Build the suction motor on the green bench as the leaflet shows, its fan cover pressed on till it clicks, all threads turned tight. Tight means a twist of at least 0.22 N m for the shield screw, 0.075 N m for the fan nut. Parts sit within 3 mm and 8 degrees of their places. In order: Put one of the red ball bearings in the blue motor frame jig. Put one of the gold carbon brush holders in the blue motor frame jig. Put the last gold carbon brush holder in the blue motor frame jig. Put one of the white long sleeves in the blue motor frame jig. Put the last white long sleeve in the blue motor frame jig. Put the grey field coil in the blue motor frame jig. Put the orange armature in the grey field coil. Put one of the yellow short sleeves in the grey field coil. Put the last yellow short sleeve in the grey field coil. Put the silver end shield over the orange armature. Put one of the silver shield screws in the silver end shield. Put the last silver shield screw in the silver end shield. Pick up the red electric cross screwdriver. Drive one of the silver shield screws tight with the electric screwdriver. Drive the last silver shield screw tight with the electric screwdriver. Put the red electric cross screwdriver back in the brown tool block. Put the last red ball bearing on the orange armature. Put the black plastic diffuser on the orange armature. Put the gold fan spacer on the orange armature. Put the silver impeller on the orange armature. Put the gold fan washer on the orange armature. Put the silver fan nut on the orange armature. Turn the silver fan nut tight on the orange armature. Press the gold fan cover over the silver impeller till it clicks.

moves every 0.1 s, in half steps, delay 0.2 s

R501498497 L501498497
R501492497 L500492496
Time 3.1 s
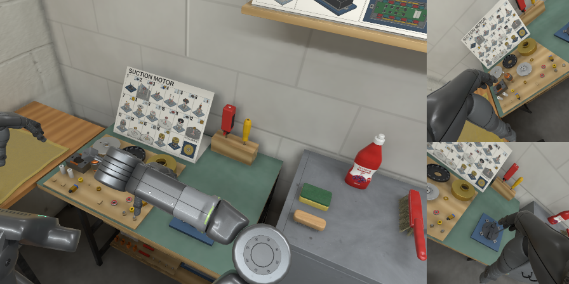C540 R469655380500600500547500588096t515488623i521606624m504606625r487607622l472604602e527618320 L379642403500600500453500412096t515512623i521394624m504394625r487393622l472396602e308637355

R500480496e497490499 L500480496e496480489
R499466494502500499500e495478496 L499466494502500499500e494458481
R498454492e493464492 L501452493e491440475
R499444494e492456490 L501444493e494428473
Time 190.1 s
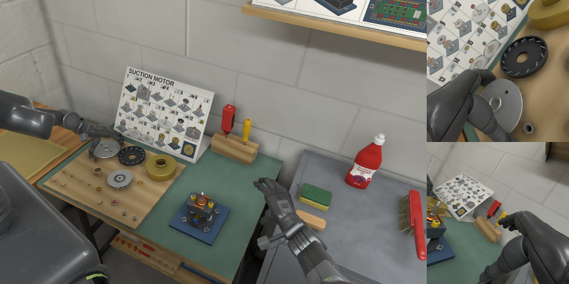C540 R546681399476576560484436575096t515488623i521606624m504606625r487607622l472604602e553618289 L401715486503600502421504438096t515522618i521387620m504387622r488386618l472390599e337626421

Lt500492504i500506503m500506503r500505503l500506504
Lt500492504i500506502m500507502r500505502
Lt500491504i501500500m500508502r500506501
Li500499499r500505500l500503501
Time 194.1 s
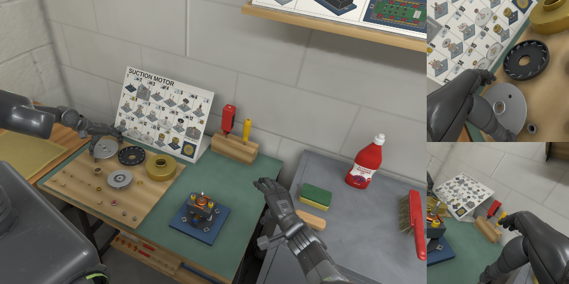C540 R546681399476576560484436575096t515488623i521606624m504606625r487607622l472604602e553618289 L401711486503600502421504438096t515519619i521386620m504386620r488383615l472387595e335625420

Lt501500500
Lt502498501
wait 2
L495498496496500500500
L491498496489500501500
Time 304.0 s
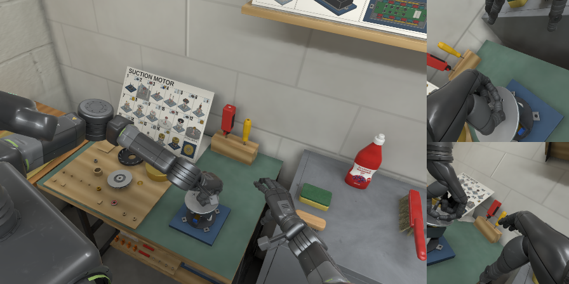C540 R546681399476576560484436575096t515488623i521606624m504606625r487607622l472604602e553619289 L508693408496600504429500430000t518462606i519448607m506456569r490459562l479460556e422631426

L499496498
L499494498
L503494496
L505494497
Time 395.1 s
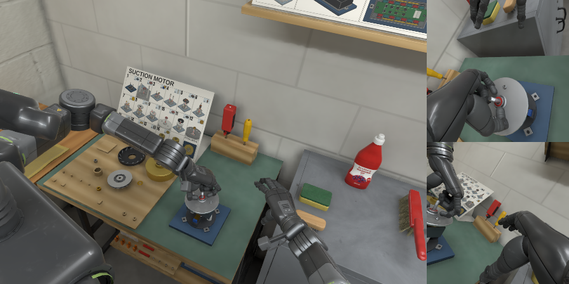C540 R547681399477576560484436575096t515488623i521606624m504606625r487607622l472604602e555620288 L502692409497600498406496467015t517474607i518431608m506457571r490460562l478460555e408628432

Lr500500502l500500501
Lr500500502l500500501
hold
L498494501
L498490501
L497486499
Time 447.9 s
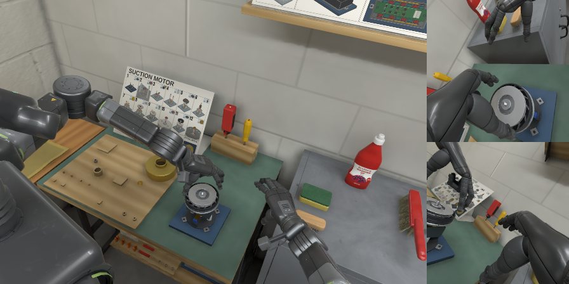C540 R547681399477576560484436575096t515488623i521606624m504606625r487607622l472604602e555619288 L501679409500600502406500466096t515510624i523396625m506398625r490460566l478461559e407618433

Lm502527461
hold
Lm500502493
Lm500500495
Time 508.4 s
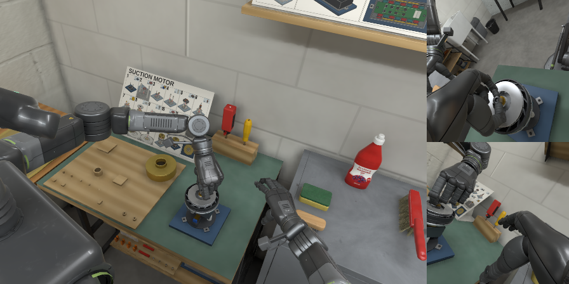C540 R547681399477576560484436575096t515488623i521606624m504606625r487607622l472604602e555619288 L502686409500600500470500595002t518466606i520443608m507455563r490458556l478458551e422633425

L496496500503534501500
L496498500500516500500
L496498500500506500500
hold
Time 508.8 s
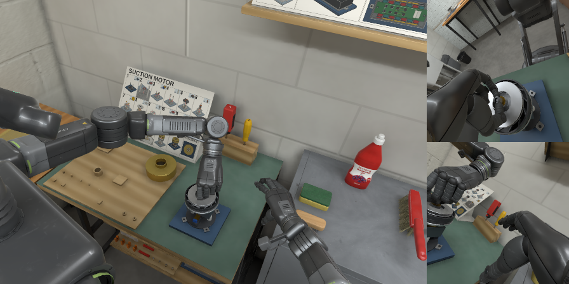C540 R547681399477576560484436575096t515488623i521606624m504606625r487607622l472604602e555619288 L502686408500600500512500599002t518466606i520443608m507455563r490458556l478458551e434631417

hold
L496498500502496499500t501495498i500506497r500499500
L496498502502490499500t500499499i500502499r500499500
L496498502500474500500t500501500i500499500r500501500
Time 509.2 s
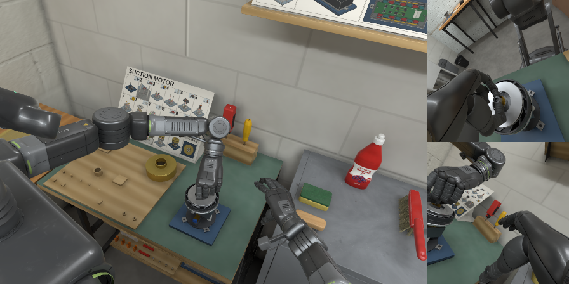C540 R547681399477576560484436575096t515488623i521606624m504606625r487607622l472604602e555619288 L502686408500600499515501599002t518466606i520443608m507455563r490458556l478458551e435631417

L496498502500456500500t500502500r500501500
L496498502500428500500t500503500i500498500
L496498502500404500500t500503500i500498500e406506554
L496496502499394498500t500505500i499494500m500501502r500500502l500501501
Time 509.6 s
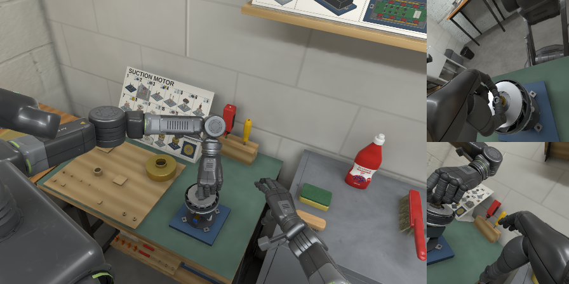C540 R547681399477576560484436575096t515488623i521606624m504606625r487607622l472604602e555619288 L502686409500600500498500600004t518467606i519441608m507455563r490458556l478458551e431632420

L496496502501394497500t500503500m500501506r500500504l501502503
L497496499501402497500t500501500m500502507r500501503l501502506e424470533
L497496499498410496500t500499500i499499499m500501507r500501506l500500504e447450525
L497496499498420496500m500500505l500501503
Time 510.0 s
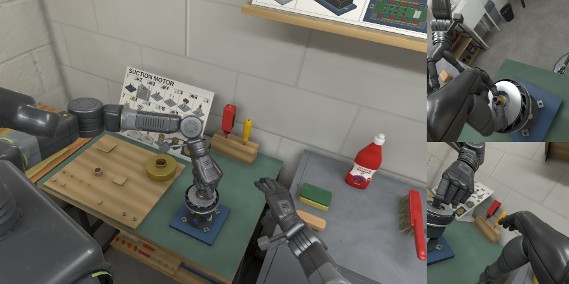C540 R547681399477576560484436575096t515488623i521606624m504606625r487607622l472604602e555619288 L502686410499600501436499577011t518472606i519436608m507456565r490458558l478459552e412632430

L496498500499428498500i499500500m500499504r500501505l500500502
L496498500499432498500r500500502e496448502
L496498500500430500500r500500502l500500502
L495498498498428501500
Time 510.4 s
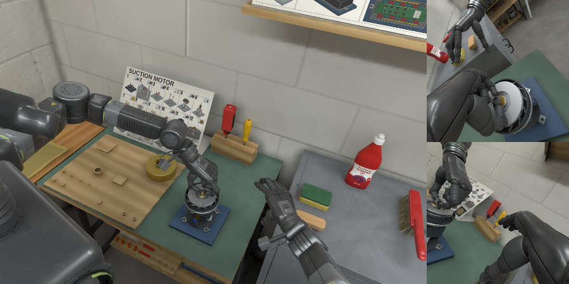C540 R547681399477576560484436575096t515488623i521606624m504606625r487607622l472604602e555619288 L502686410500600500404500529010t518471606i518435607m507457573r490460564l478460557e404622433

L496498497500426500500
L497496499500418500500l501500501
L497496499500406500500e547514486
L496498500500396500500
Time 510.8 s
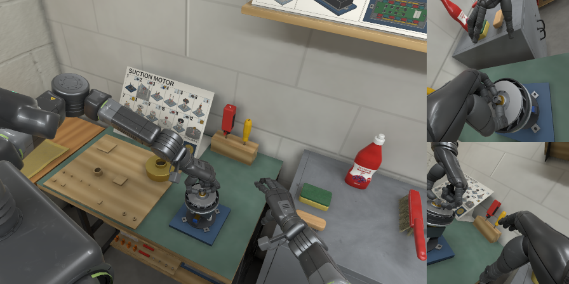C540 R547681399477576560484436575096t515488623i521606624m504606625r487607622l472604602e555619288 L501686410499600500402499481010t518471606i517435608m507457574r490460566l478461559e406617433

L496498500502392499500e577514469
L497498499502394499500
L496498497501396502500e582518455
L494498497499406503500
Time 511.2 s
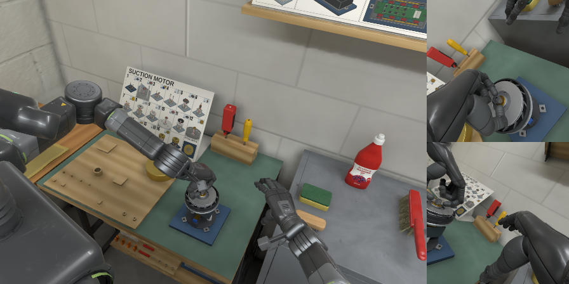C540 R547681399477576560484436575096t515488623i521606624m504606625r487607622l472604602e555619288 L501686410500600499435500424010t518471606i517435608m507457574r490460566l479460560e417620429

L494498497501424502500
L495500498501448502500
L496498497501470502500
L497498499500486500500e513500491
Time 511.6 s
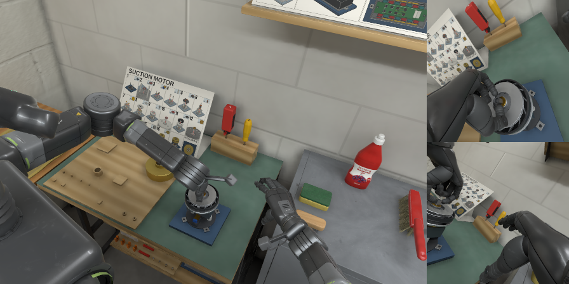C540 R547681399477576560484436575096t515488623i521606624m504606625r487607622l472604602e554619288 L501686409501600500494500400010t518471606i517435608m507457574r490460566l479460560e430624421

hold
hold
hold
L497498499500504500500t500495500i501505500
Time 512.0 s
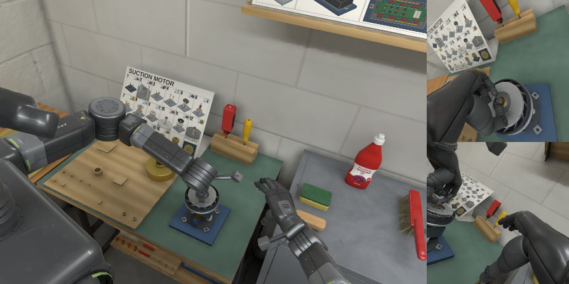C540 R547681399477576560484436575096t515488623i521606624m504606625r487607622l472604602e554619288 L501686409501600500508500400010t518471606i517435608m507457574r490460566l479460560e433625419

L497498499500510500500
L496498500500522500500i501505500
L496498502500532500500t500498500i500505500
L496498502500550500500i500505500
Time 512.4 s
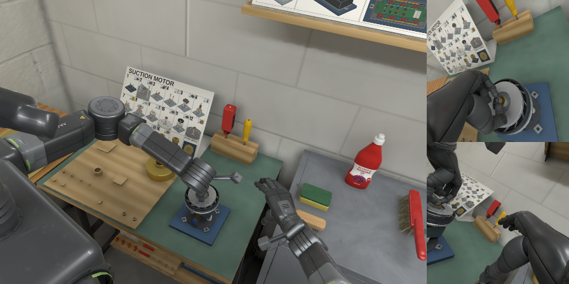C540 R547681399477576560484436575096t515488623i521606624m504606625r487607622l472604602e554619288 L501686409500600500503500400004t518467606i518439608m507457574r490460566l479460560e432625420

L499498503500568500500t500502499i500501499e456478531
L499498503500592500500t500498498i501503497m500500498r500500498l500500499
L498498501500612500500t500495497i501505496m500500497r500500497l500500497e417478544
L498496501499620498500t500493497i501506497m500500497
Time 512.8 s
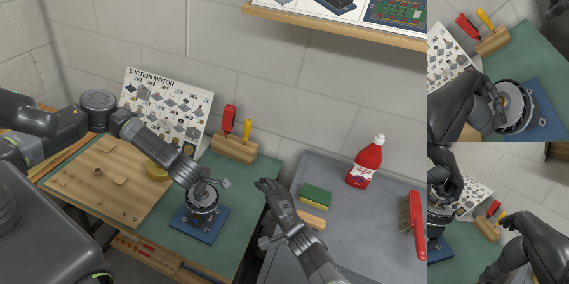C540 R547681399477576560484436575096t515488623i521606624m504606625r487607622l472604602e555619288 L501686410500600500465500406004t518468606i518442608m507456574r490460566l479460560e426622424

L500496500499618498500t500493497i501507497m500500497r500500497l501500497e419482531
L500496500499604498500i501508497m500500497r500500497l501499498e446474518
L500496500499586498500m500500497l501499498
L499496498497574499500m500500497r500500497l500500498
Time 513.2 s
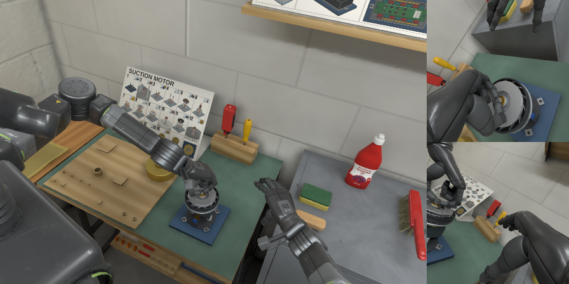C540 R547681399477576560484436575096t515488623i521606624m504606625r487607622l472604602e555619288 L501686410499600500408499460002t518466605i518442607m507456570r490460562l479460556e410619432

L500496500497570499500m500500497l500500498
L500496500499568498500
L499496498501566497500m500500497r500499497l500499498
L499496498499568498500e504564498
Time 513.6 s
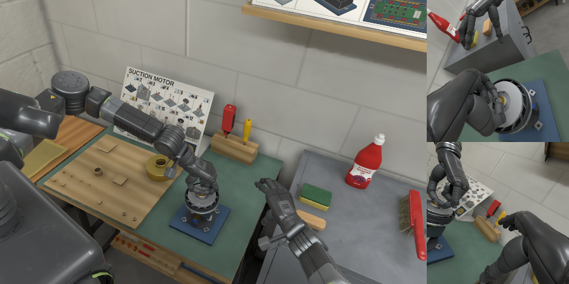C540 R547681399477576560484436575096t515488623i521606624m504606625r487607622l472604602e555619288 L502686410499600500401499511001t517466606i518443608m507456566r490460559l479460554e405615433

L499496498500576500500e516584491
L499498498500588500500m500499498r499499499l500499499
L499498498500600500500
L498498496500612500500
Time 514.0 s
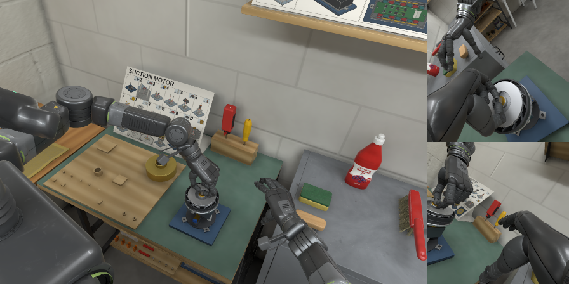C540 R547681399477576560484436575096t515488623i521606624m504606625r487607622l472604602e555619288 L502686409499600500418499557002t517466606i518443608m507456564r491459557l479459552e406626433

L497498495499616498500r500498499
L495496496499602498500e600494445
L496496497500580500500
L496496500503556501500
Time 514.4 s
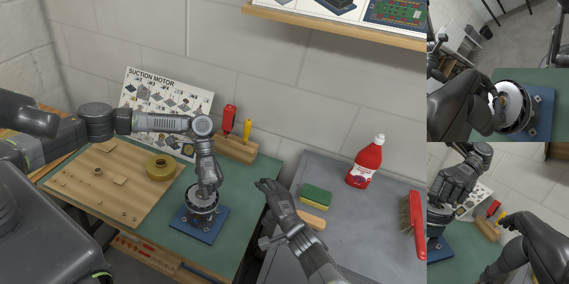C540 R547681399477576560484436575096t515488623i521606624m504606625r487607622l472604602e555619288 L502686409500600499479501598002t517466606i518443608m507455562r490457556l478458551e422633425

L496498500503534501500
L496496500502516499500
hold
hold
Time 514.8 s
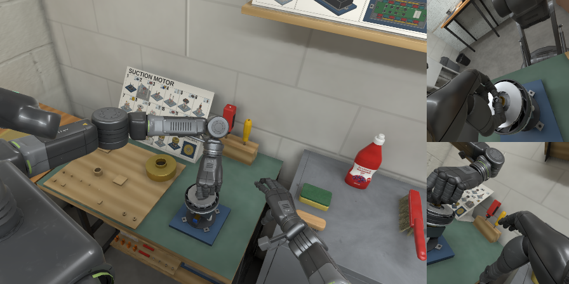C540 R547681399477576560484436575096t515488623i521606624m504606625r487607622l472604602e555619288 L502686408500600499514501599002t517466606i518443608m507455562r490457556l478458551e434631417

hold
hold
L497498499500496500500t501497498i501504498
L496498500500490500500t500501500i500500501
L496496500500474500500i500499500
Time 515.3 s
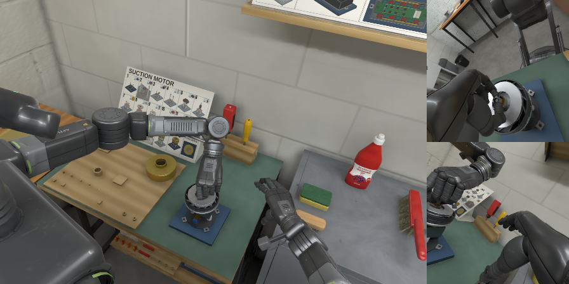C540 R547681399477576560484436575096t515488623i521606624m504606625r487607622l472604602e555619288 L502686408500600500514500599002t517466606i518443608m507455562r490457556l478458551e435631417

L496498502502456499500t500502500i500498500
L497498504500430500500t500502500i500498499e431502545
L496498502500406500500t500504501i499497499
L496498502500394500500t500504500i499494499m500501505r500500503l500500502
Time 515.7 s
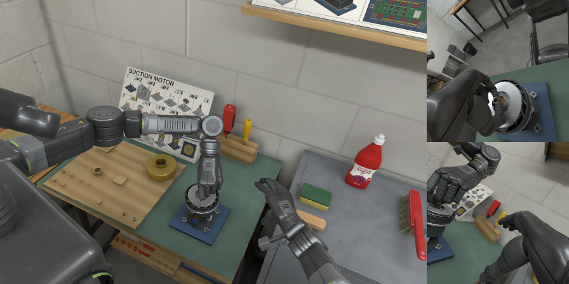C540 R547681399477576560484436575096t515488623i521606624m504606625r487607622l472604602e554619288 L502686409500600501492499600005t517468606i518441609m507455562r490457556l478458551e430632420

L496498502499392498500t500502500m500502507r500502506l501502505e407486542
L497496499499402498500i499497500m500502508r500502504l500501503
L497496499499412498500m499500506r500502505l501502505e451450523
L497498499499420498500i500501500m499499505r500501505l500501504
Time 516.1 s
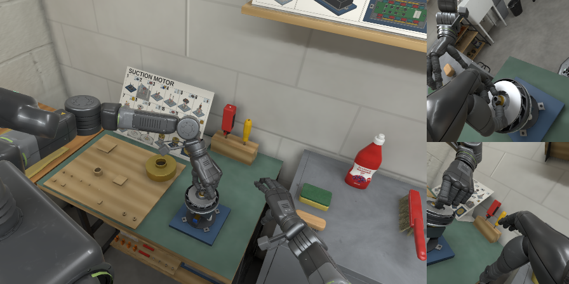C540 R547681399477576560484436575096t515488623i521606624m504606625r487607622l472604602e555619288 L502686410499600500429499570011t517471606i517435607m507457568r490458560l479459554e412631430

L496498500499424498500l501502503
L496496500499430498500l500500502e492442502
L495498498500432500500l500500501
L495498498500428500500r500500501
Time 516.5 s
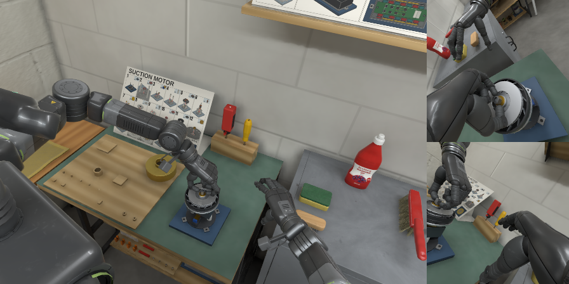C540 R547681399477576560484436575096t515488623i521606624m504606625r487607622l472604602e555619288 L502686410500600500403500523010t517471606i517435608m506457574r490460565l479461559e405621433

L497500499500424500500
L498496501501416497500
L496496502502406499500e545516487
L496498500500398500500
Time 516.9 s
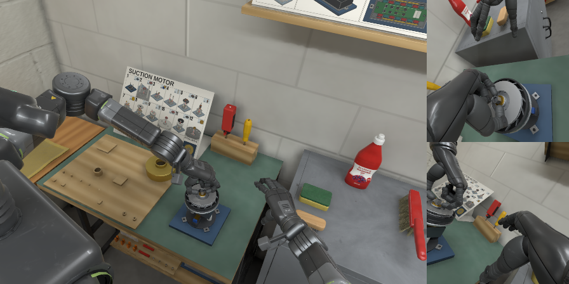C540 R547681399477576560484436575096t515488623i521606624m504606625r487607622l472604602e554619288 L501686410499600500403499474010t517471606i517435608m506457574r490460566l478461560e406616433

L497498499500392500500e578510468
L496496497500392500500
L496496497501394502500
L494500497501406502500e573520455
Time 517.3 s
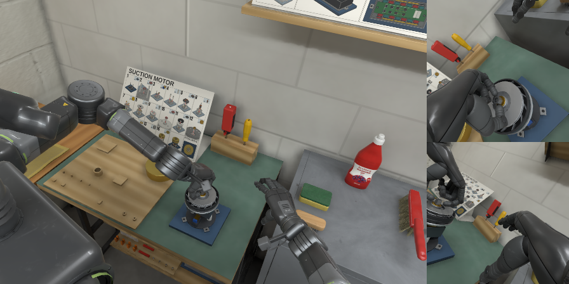C540 R547681399477576560484436575096t515488623i521606624m504606625r487607622l472604602e555619288 L501686410501600499443500418010t517471606i517435608m506457574r490460566l478461560e417619429

L494498497501426502500
L495498498501448502500
L496500497499470503500
L497500499498486501500
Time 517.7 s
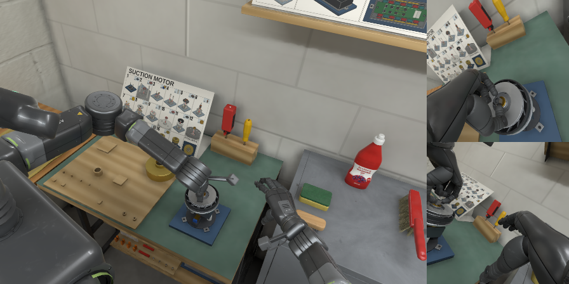C540 R547681399477576560484436575096t515488623i521606624m504606625r487607622l472604602e554619288 L501686409501600500498500400010t517471606i517435608m506457574r490460566l478461560e430622421

hold
L497498499500498500500
hold
hold
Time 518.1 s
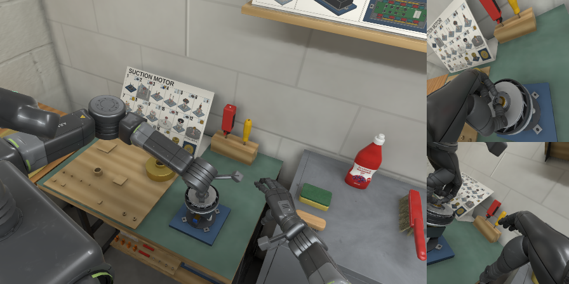C540 R547681399477576560484436575096t515488623i521606624m504606625r487607622l472604602e554619288 L501686409500600500508500400010t517471606i517435608m506457574r490460566l478461560e433624419

L497498499500506500500t500498500i500502500
L496498500500512500500t500495500i500505500
L496496502500522500500
L496496502500532500500i500505500
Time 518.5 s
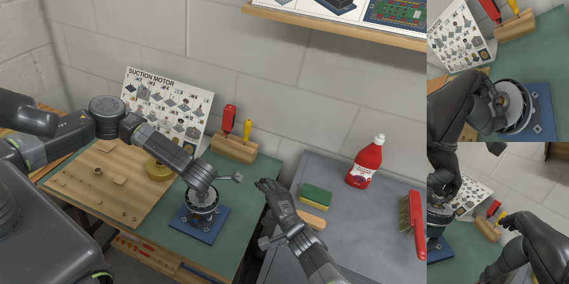C540 R547681399477576560484436575096t515488623i521606624m504606625r487607622l472604602e554619288 L501686409500600500506500400009t517470606i518436608m506457574r490460566l478461560e433624419

L498498501500550500500i500505500e470482521
L498498501499568498500i500505500
L499498503499592498500t500502499i500501499
L498500501499610498500t501498498i501503497m500500499r500500498l501500499e417484544
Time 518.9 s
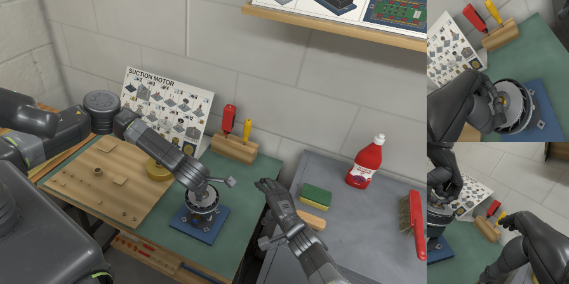C540 R547681399477576560484436575096t515488623i521606624m504606625r487607622l472604602e554619288 L501686409499600500479500402003t517467607i518441609m506457574r490460566l478461560e429622422

L498498501500620500500t501494497i501506496m500500497r500500497l501500497
L500496500499620498500e423480531
L500496500499604498500t500493497i501507497m500500497r500500497l501500497e444472519
L500496500499586498500t500493497i501507497m500500497r500500497l501500498
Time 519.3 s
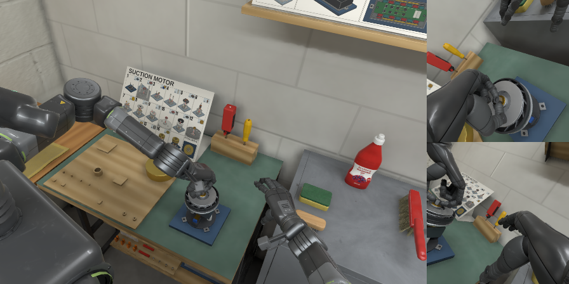C540 R547681399477576560484436575096t515488623i521606624m504606625r487607622l472604602e554619288 L501687410499600500418499443002t518467606i518442607m506456572r490460564l479461558e414618430

L499496498499574498500m500500497l500500498e481474503
L499496498499570498500m500500497r500500497l500500498
L500496500498566496500m500500497l500500498
L500496500498564496500e491550505
